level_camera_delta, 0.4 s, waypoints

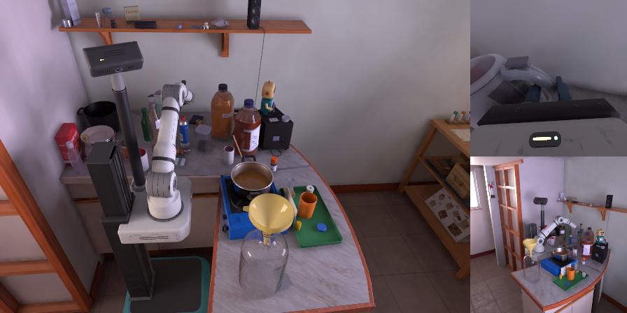R -330 950 1737, -41 45 79, 90 6 43, 30. Base. Camera 2037, 2 63 77, 100 -4 0

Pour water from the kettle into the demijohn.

R518471488499505508470 B500500500
